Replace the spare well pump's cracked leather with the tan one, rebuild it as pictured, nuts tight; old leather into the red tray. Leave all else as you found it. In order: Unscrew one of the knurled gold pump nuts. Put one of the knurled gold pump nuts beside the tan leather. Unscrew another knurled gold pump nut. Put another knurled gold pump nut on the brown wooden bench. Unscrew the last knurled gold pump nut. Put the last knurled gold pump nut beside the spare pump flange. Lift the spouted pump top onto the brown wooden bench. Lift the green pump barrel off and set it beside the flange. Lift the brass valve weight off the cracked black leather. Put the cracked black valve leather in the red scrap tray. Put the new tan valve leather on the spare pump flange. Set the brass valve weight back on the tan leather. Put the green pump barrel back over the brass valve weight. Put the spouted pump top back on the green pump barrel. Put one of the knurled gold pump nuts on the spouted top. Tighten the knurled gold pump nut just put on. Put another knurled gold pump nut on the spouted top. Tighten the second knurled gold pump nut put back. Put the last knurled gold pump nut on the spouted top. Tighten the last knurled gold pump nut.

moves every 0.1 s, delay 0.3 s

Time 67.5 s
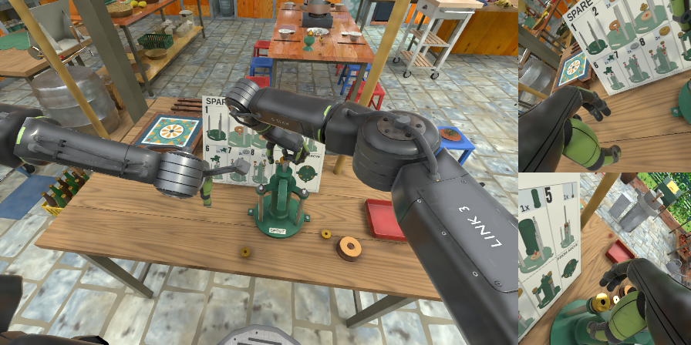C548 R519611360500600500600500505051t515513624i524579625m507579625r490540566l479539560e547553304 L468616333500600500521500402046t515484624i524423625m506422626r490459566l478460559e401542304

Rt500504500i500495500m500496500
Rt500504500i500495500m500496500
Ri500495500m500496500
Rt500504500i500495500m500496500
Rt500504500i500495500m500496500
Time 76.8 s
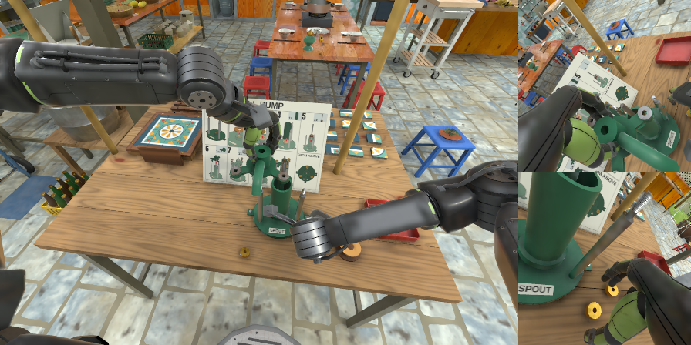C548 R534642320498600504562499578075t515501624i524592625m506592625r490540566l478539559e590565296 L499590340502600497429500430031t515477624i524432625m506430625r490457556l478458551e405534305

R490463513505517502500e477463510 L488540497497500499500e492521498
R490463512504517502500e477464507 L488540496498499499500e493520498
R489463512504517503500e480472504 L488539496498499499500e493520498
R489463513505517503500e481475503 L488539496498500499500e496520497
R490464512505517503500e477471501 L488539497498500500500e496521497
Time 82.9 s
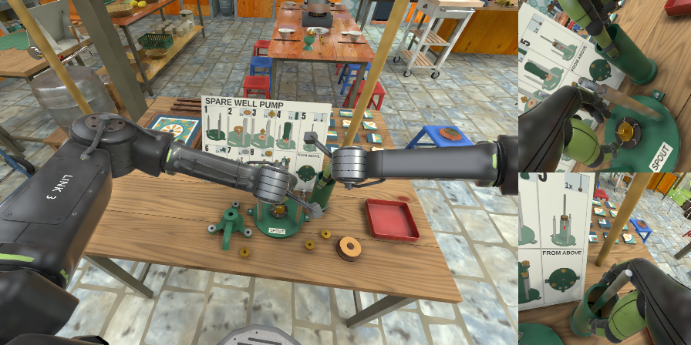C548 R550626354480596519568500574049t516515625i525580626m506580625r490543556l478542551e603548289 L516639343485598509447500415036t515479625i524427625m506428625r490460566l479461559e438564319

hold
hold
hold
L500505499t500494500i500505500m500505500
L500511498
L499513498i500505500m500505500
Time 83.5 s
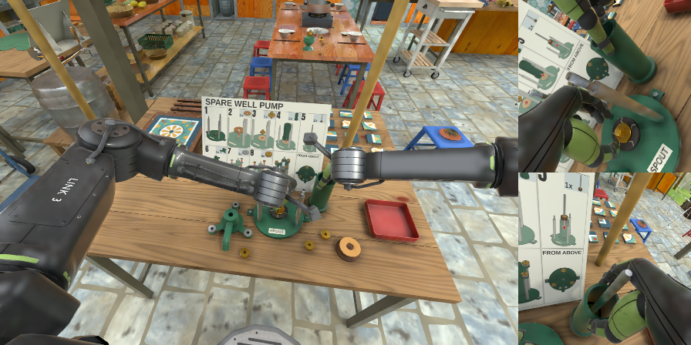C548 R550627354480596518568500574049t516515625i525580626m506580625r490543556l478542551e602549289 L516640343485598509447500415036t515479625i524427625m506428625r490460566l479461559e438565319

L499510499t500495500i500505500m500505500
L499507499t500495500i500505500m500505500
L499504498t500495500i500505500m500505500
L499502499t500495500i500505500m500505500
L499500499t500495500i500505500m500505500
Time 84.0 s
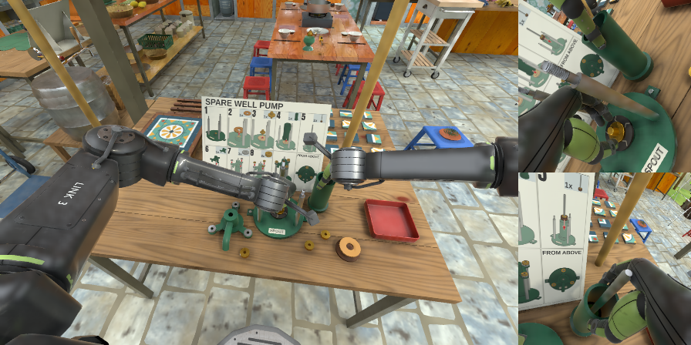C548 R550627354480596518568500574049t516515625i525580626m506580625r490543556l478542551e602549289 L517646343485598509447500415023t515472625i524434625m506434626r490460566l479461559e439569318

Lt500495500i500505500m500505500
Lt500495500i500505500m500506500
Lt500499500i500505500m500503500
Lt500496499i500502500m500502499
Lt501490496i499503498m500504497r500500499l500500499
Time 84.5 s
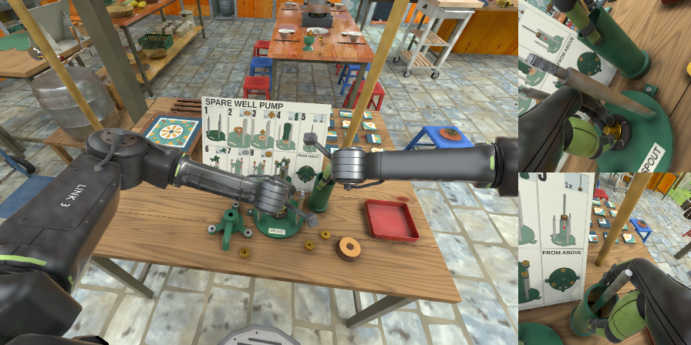C548 R550627354480596518568500574049t516515625i525580626m506580625r490543556l478542551e602549289 L517647343485598509447500415009t515465625i524442626m506442626r490460566l479461559e439570318

Lt501484494i499505497m500506496r500500497l500500497
Lt501484494i498506497m500507496
Lt501486495i498507497r500500497
R499499499t502523495i498488498m500489497 L499496499r500500497l501499498
Rt500501500i500499500m500499500 L499493499m499507497l501499498
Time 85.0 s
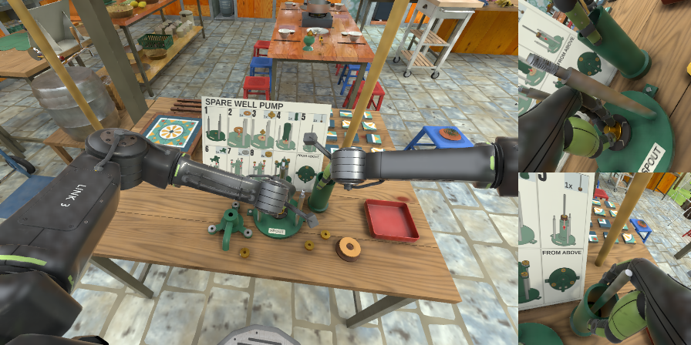C548 R550627354480596518568500574049t516515625i525580626m506580625r490543556l478542551e602549289 L516647342485598509447500415005t515463624i524443625m507443625r490460564l479461558e438570318

R499498498t500498500i500502500m500502500 L499483497r500500497l501499498
R499497498t500496500i500504500m500504500 L498469494r500500497l500500498
R499492498t500488499i500510500m500510500r500499502l500499501 L497457490e494473503
R499484498500499500500t500485499i499515499m500516499r500496504l501497503e501490498 L495452485r500499498l500500498
R500472498t499491500i499509500m500510500r500499505l500499504 L492451482
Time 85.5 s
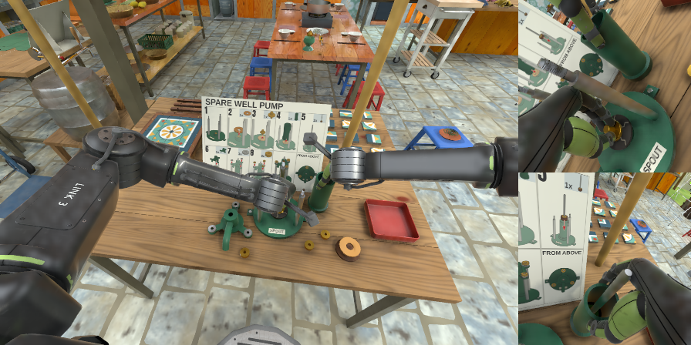C548 R550627354480596519568500574054t516513625i525582626m506582625r490543556l478542551e602549289 L516642342485598509447500415005t515463624i523442625m506443625r490460560l479460554e437566319

R499458500t499498500i499501500m500501500r500499503l501499503 L491450481
R496452500500499500500i500496500m500495500r500501505l500501504 L483455480500498501500r499499499l500499499
R492449500500497499500t500502500m500496500l501499504 L473460480500496501500
R486459499499493497500l501499504 L464470483499495500500e469481490
R478478497498488494500r500500502 L456482489499494500500r500499499l500499499e461487486
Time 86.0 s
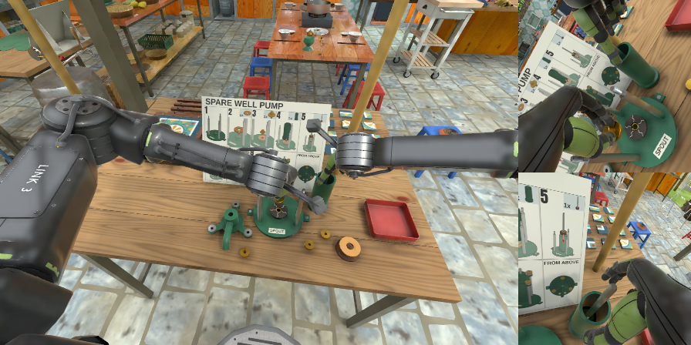C548 R550615354480596519567500574079t515500624i524594625m506595625r490541560l478540555e604542287 L514619335486599510447501415005t515463624i523442625m506443625r491459558l479460552e433553319

R472492497498485493500l500500501 L452496499499494500500e458499483
R471498497499484492500r500499501 L452511509500494500500e458508481
R471498497499483492500r500499501 L454519514500494500500
R472501496498483492500 L455522515499494501500
R475501494498483493500 L459519514500495501500
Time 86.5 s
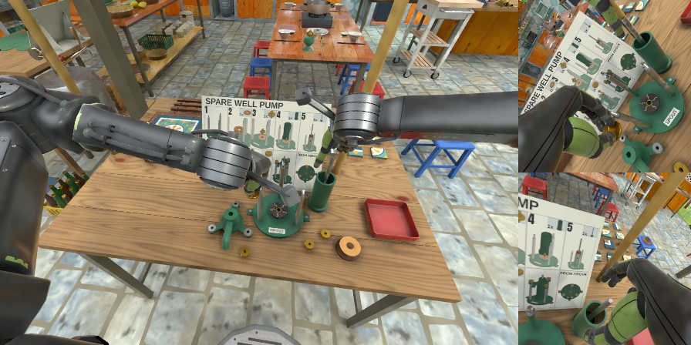C548 R540599354485598513552496586074t515502624i524591625m506591625r490541565l479539559e598532289 L492607330485599508456500410005t515463624i523442625m506443625r490458556l478458551e410547311

R479506490499483493500e487497506 L463517512500495500500
R484511486499483493500e490498504 L468514510500496500500
R487515483498483492500 L473512508501497500500
R488517483498484492500 L482508506501497500500
R488518483499484493500 L492503503
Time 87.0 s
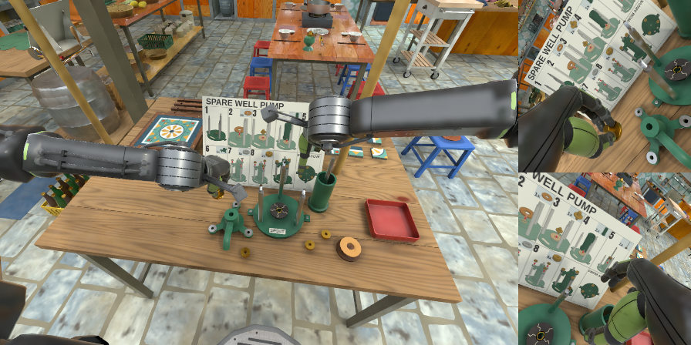C548 R527601350497600508522493597074t515502624i524591625m506591625r490540566l479539559e591530292 L470618338484599506465500406005t515463624i523442625m506443625r490458556l478458551e394553299

R489518482499483493500
R489518482498483493500
R488519483498483493500
R489522484498484492500
R491530491499487494500
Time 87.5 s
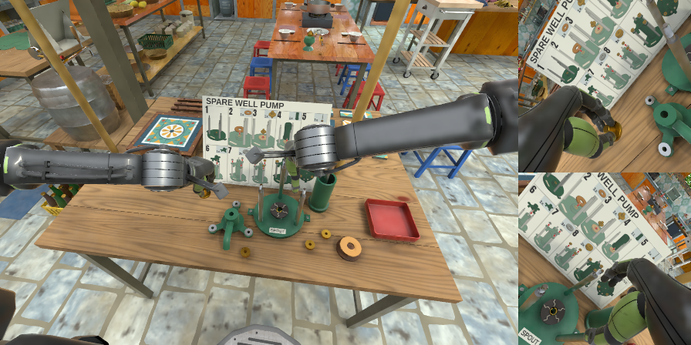C548 R521610341509599506490495599074t515502624i524591625m506591625r490540566l479539559e587532295 L463621340484599506468500405005t515463624i523442625m506443625r490458556l478458551e391554296

R495541503500493497500
R498546513500497499500
R500544515e493537508 Lt500487496r500499499
R500537513e498537505 Le501496500
R501528509e497530503 L501498498
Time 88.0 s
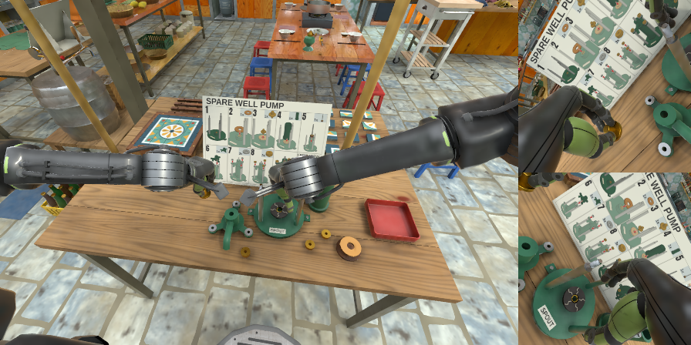C548 R516627339518598506468500595074t515502624i524591625m506591625r490540566l479539559e581542300 L464621340484599506468500405005t515463624i523442625m506443625r490458556l478458551e391554297

R501516505e498517501
R501506501
hold
hold
hold
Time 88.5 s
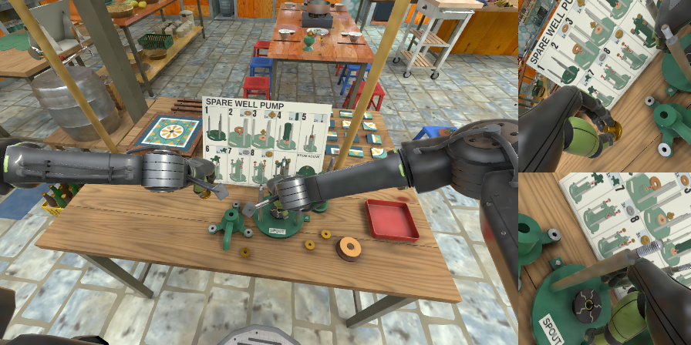C548 R516643344518598506468500595074t515502624i524591625m506591625r490540566l479539559e580554301 L464622340484599506468500405005t515463624i523443625m506443625r490457556l478458551e391553296

hold
hold
L502499499
hold
L502498499
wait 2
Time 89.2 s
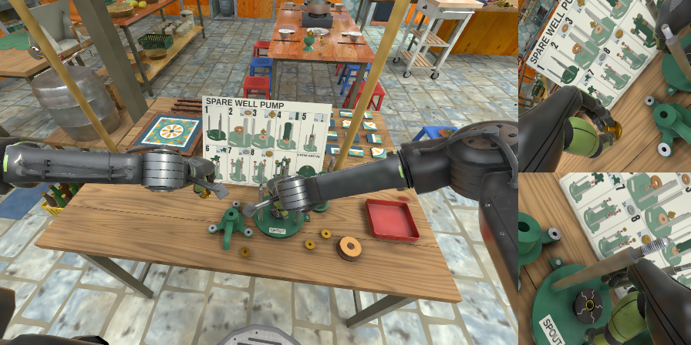C548 R516643344518598506468500595074t515502624i524591625m506591625r490540566l479539559e580555301 L464621340484599506468500405005t515463624i523443625m506443625r490457556l478458551e391553297

R500506499t500505500i500494500m500495500
R500512498e499514500
R500513498t500505500i500494500m500495500e501519499
R501510499t500505500i500495500m500495500e503517498
R501507499500500500500t500505500i500495500m500495500e500511499
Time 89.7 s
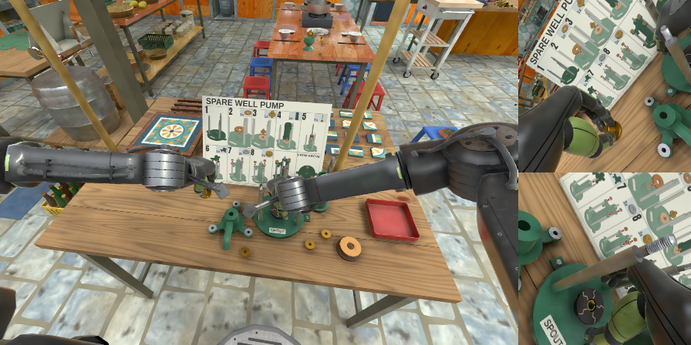C548 R515646344518598506468500595066t515506624i524586625m506587625r490540566l479539559e580557301 L464621340484599506468500405005t515463624i523443625m506443625r490457556l478458551e391553297

R501504498t500505500i500495500m500495500e501506499
R500502499t500505500i500495500m500495500
R501500499t500504500i500495500m500495500
Rt500499500i499500500m500495500
Rt500499500i499500500m500500501
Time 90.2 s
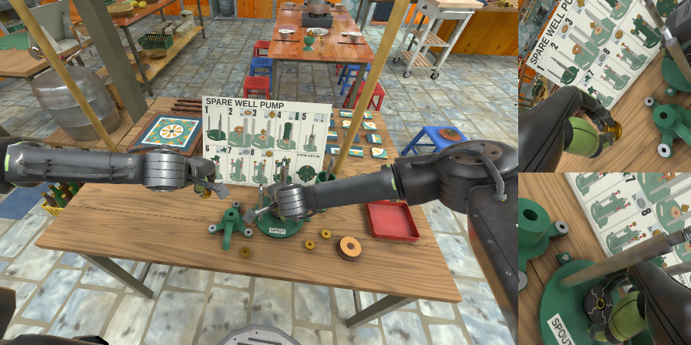C548 R516650344518598506468500595053t515512624i524580625m506580625r490540566l479539559e580563301 L464621340484599506468500405005t515463624i523443625m506443625r490457556l478458551e391553297

Rt500505500i499497500m500499500
Rt500510500i500495500m500496499r500500497l501500497
Rt500509499
Rt500509499i500494499m500495499
R501498499r500500497l501500497
R500495499
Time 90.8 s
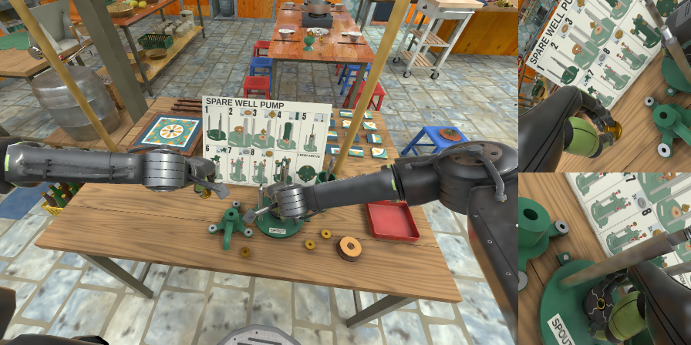C548 R516650344518598506468500595050t515513625i523579626m506579626r490540565l479539559e581563301 L464621340484599506468500405005t515463624i523443625m506443625r490457556l478458551e391553297

R500490498m500495499r500500497
R501477494t501509499r499500497l500500498
R501465489
R501455485
R501452481r500501498l500501499
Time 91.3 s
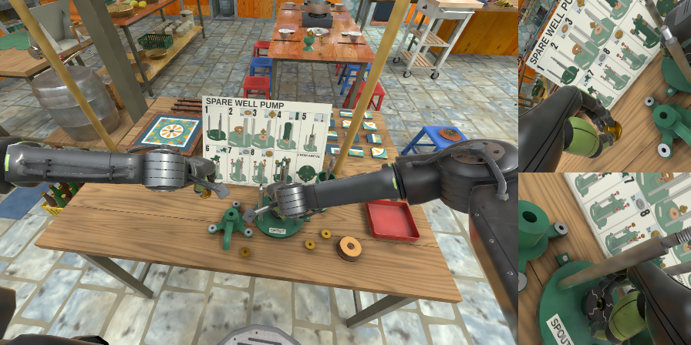C548 R515647343518598506468500595049t515513624i524578625m507578625r491540560l480539554e582560300 L464621340484599506468500405005t515463624i523443625m506443625r490457556l478458551e391553297

R502452478
R502456473500501500500
R504466464500503500500r500501499l500501499
R507477456499505499500
R520486462499507499500
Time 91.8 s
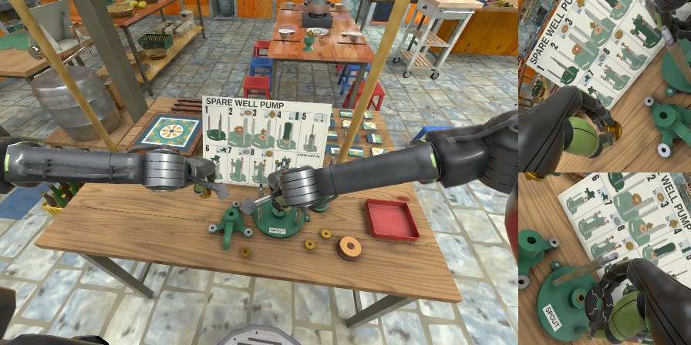C548 R516626336518598507468499595049t515513624i524578625m507578625r490540558l479540552e586547299 L464621340484599506468500405005t515463624i523443625m506443625r490457556l478458551e391553297

R534491474499507500500r500501499l500501499
R546496488499507500500
R552499498500506500500
R553500502500506500500e544498466
R552500502499506500500
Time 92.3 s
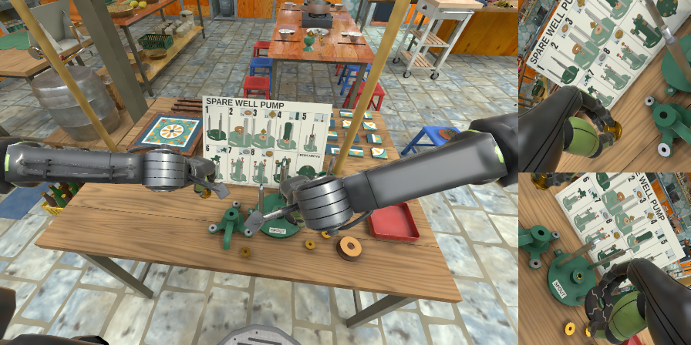C548 R527614318518598504478500597049t515513624i524578625m507578625r490542556l478541551e599539291 L464621340484599506468500405005t515463624i523443625m506443625r490457556l478458551e392553297

R551499503500505500500
R551499503500505500500
R551502504500506500500
R550506507500506500500
R545516512500506500500e515510475
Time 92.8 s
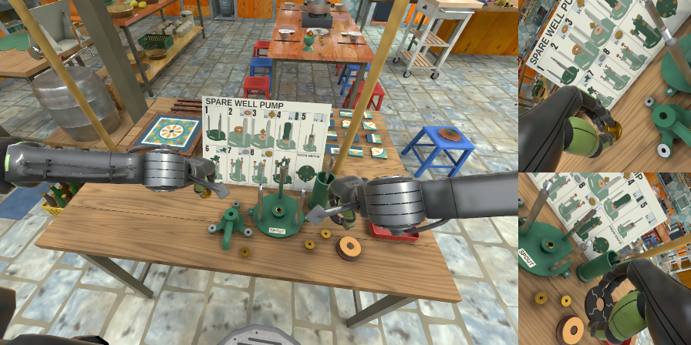C548 R554614319519598502488500599049t515513624i524578625m507578625r490542556l478542551e620540270 L464621340484599506468500405005t515463624i523443625m506443625r490457556l478458551e391553297

R539525518500506500500e509515487
R536530520500506500500e505521494
R535531521501506499500t502509499r499501500
R535530521501506499500
R535530520501506500500
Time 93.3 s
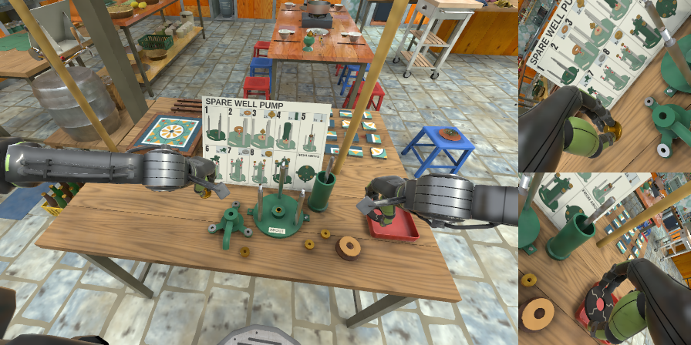C548 R579623326519598500499501600049t515513624i524578625m507578625r490542556l478542551e628548258 L464621340484598506468500405005t515463624i523443625m506443625r490457556l478458551e391553297

R532528518501505500500
R528525517501505500500
R522519514501504500500
R516513510501503500500
R508506504
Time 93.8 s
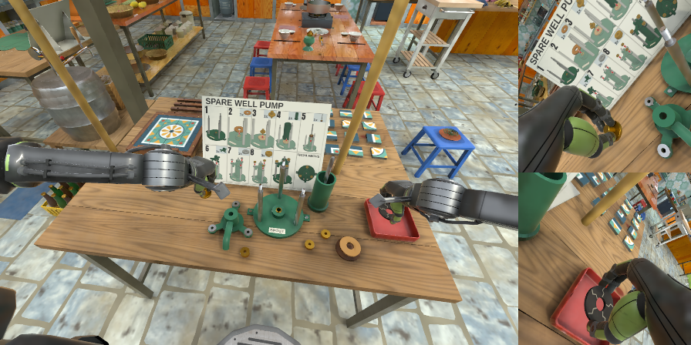C548 R595638336519598498508501600049t516513624i524578625m507578625r490543556l478542551e628553259 L464621340484598506468500405005t515463624i523443625m506443625r490457556l478458551e391553297

R502501500
R500498499
hold
R500500499
R500508497
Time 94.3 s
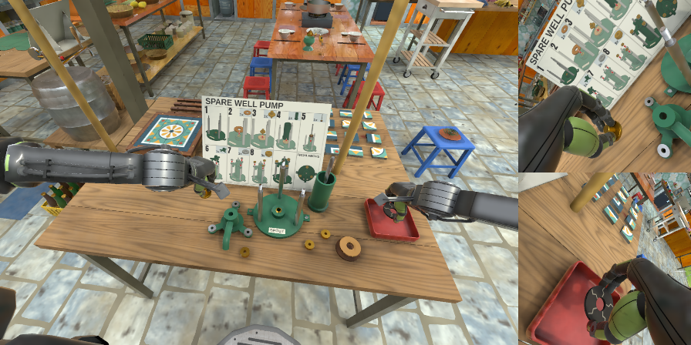C548 R603645340519598498513500599049t516513624i524578625m507578625r490543556l478542551e627556261 L464621340484598506468500405005t515463624i523443625m506443625r490457556l478458551e391553297

R501515495t499509499
R501517495
R501514496
R500511496
R500508497
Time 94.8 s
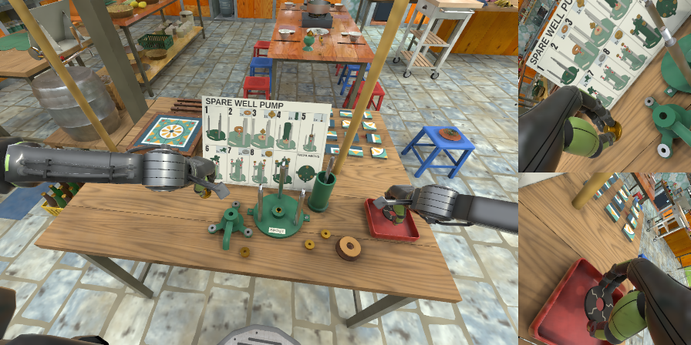C548 R603648339519598498513500599049t516513624i524578625m507578625r490543556l478542551e626558262 L464621340484598506468500405005t515463624i523443625m506443625r490457556l478458551e391553297

R500505497
hold
hold
hold
hold
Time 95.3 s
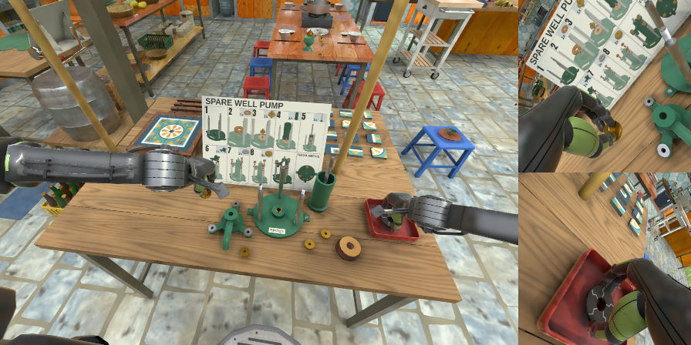C548 R604654338519598498513500599049t515513624i524578625m507578625r490543556l478542551e626561262 L464621340484598506468500405005t515463624i523443625m506443625r490457556l478458551e391553297

hold
R499499500t501510499m500496499
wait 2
R499499499
hold
Rt501507500i499496500m500497500
R499498499t500502500i500499500m500499500
Rt500499500i500501500m500501500
R500497499t500497500i500503500m500503500
R500495499t500495500i500505500m500505500
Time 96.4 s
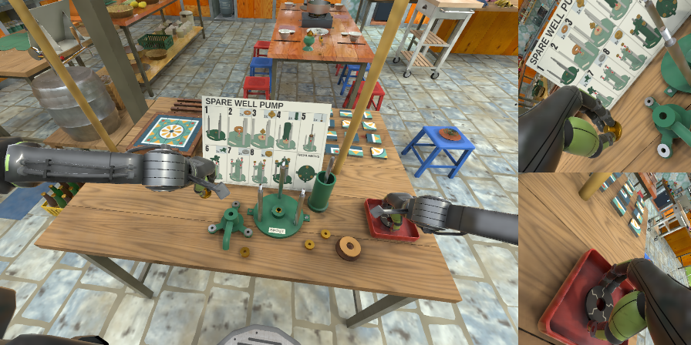C548 R603654338519598498513500599050t515513624i524578625m507578626r490543556l478542551e626561262 L464621340484598506468500405005t515463624i523443625m506443625r490457556l478458551e391553297

R500488499t500489500i500512500m500512500r500499502l500498504
R498480498t500492500i500510500r500498506l500499503e504494493
R488475493r500499504l501498506e504496492
R476475486500501500500e502495496
R464485480500502500500r500500502l500500503
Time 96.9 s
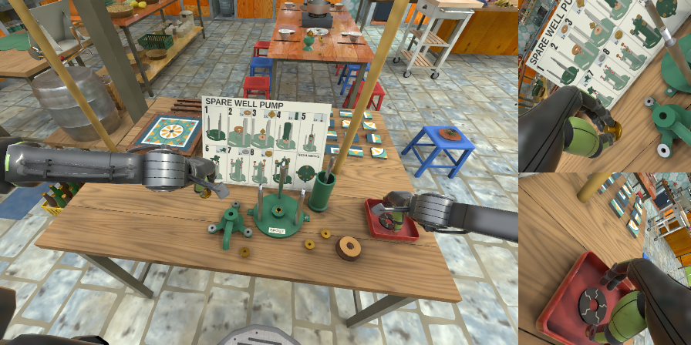C548 R603650338519598498513500599071t515503624i524589625m507589626r490542558l478540553e627559260 L464621340484598506468500405005t515463624i523443625m506443625r490457556l478458551e391553297

R457497476499503500500l500500502
R453503475499503500500r500500502
R453504475500503499500t500501500r500500502
R457503476500503499500r500500502l501500501
R461503479r500500502l501500501
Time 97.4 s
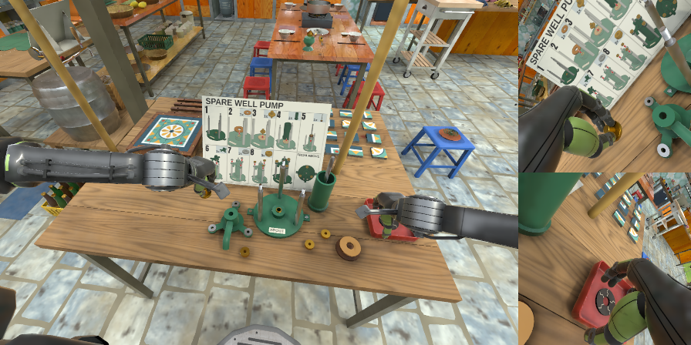C548 R584644328518598497517500599074t515502624i524591625m507591626r490541563l478540558e626560263 L464621340484598506468500405005t515463624i523443625m506443625r490457556l478458551e391553297

R469502483499502500500
R478501487r500499501
R489500493r500499501
R496500497500500500500
hold
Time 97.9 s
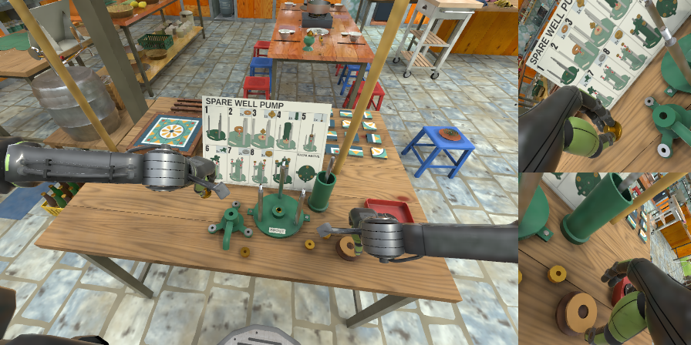C548 R566645318519598496521500598073t515503624i524591625m507591626r490541565l479539559e619566273 L464621340484598506468500405005t515463624i523443625m506443625r490457556l478458551e391553297

hold
hold
hold
R500505497t500505500i500495500m499495500
R500511494
R500512494t500505500i500495500m500495500
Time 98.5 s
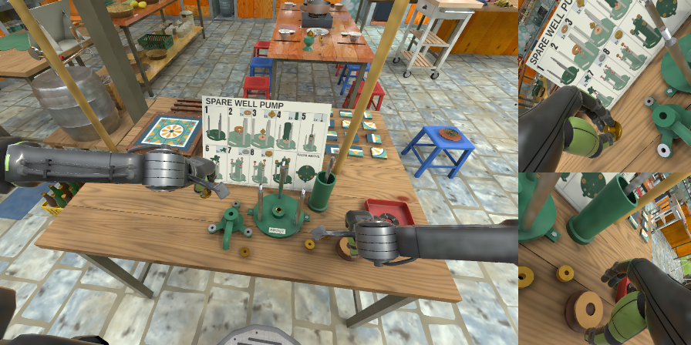C548 R565646318519598496521500598073t515503624i524591625m507591626r490540566l479539559e618566273 L464621340484598506468500405005t515463624i523443625m506443625r490457556l478458551e391553297

R500510496t500505500i500495500m500495500
R500507498t500505500i500495500m500495500
R500504498t500505500i500495500m500495500
R500501499t500504500i500495500m500495500
Rt500504500i500495500m500495500
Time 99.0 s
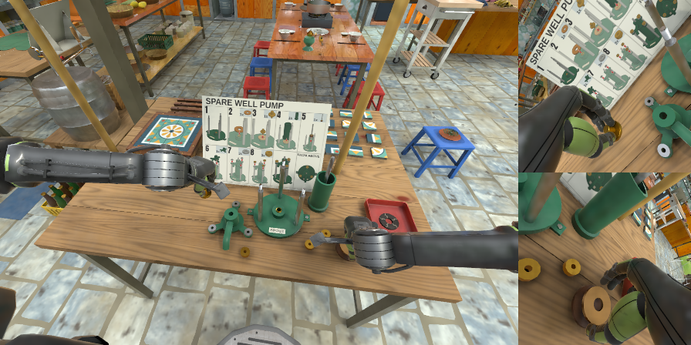C548 R565651316519598496521500598058t515510624i524583625m506583626r490540566l479539559e618570273 L464621340484598506468500405005t515463624i523443625m506443625r490457556l478458551e391553297

Rt500499500i500499500m500494500
Rt500501500m500499499
Rt500506500i500498500m500498499r500500499
Rt501511499i500496500m500497499r500500497l500500497
hold
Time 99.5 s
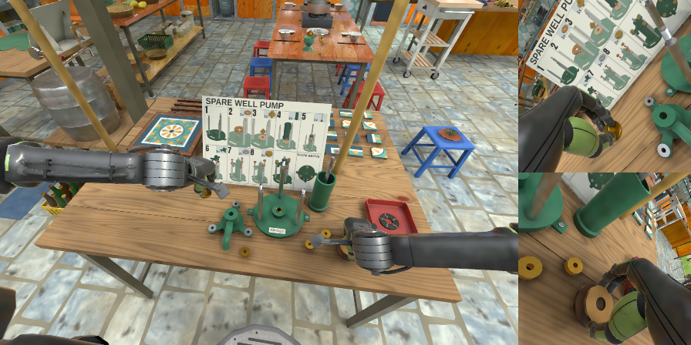C548 R565652316519598496521500598052t515511624i524579625m506578626r490540566l479539559e618570273 L464621340484598506468500405005t515463624i523443625m506443625r490457556l478458551e391553297

Ri499495499m500495499r500500497l501500497
R500498499t500509499i499494499r500500497l501501498
R496491499500499500500l501501498
R489483498500497500500r500500497l500500498
R475477497500494500500i499495500r500501497l500500498
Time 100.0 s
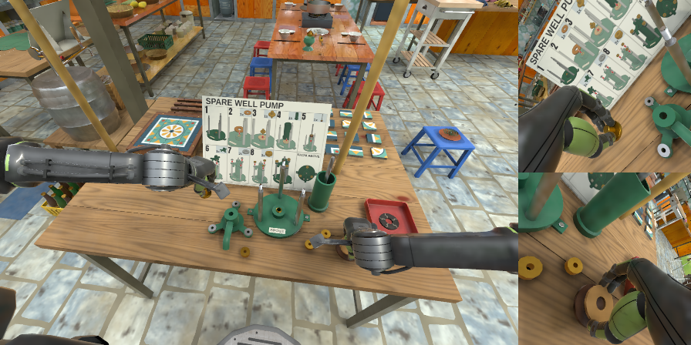C548 R565652316519598496521500598050t515514624i524578625m506578625r490540562l479540556e618570273 L464621340484598506468500405005t515463624i523443625m506443625r490457556l478458551e391553297

R462474496500491500500
R454473496500489500500r500501498l500501498e475491528
R451473495500488499500
R451473496500488499500
R452473496500488500500r500501499l500501499 L500499499
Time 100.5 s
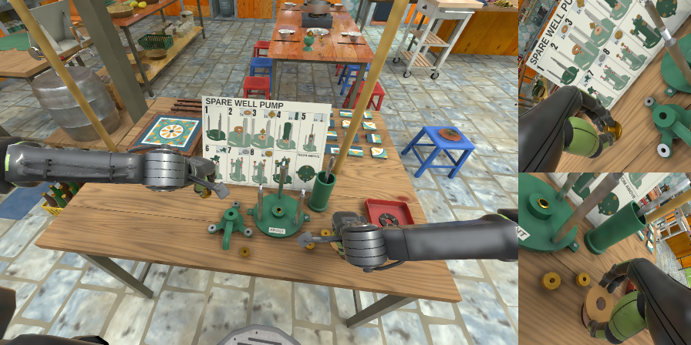C548 R550640315519598498509500600050t515514624i524578626m506578625r490541558l478540553e611566282 L464621340484598506468500405005t515463624i523443625m506443625r490457556l478458551e391553297

R453473500500487500500
R456473507500487500500
R466476523500487501500r500501499
R477480538500488501500
R485491546500489501500
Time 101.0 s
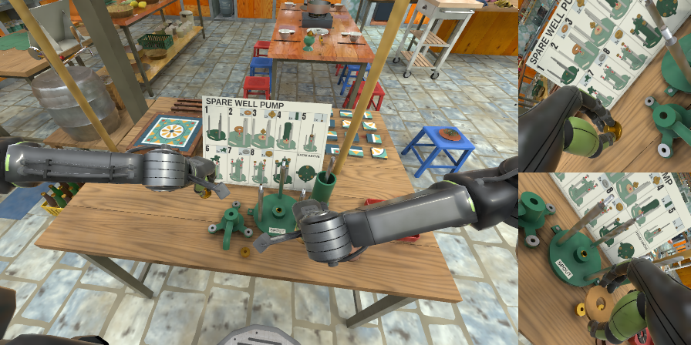C548 R524626315520598503485500599050t515514624i524578626m506578625r490542557l478542551e594560295 L464621340484598506468500405005t515463624i523443625m506443625r490457556l478458551e391553297

R489505544500491501500
R495525535500494501500
R499542524
R501545517
R502540513
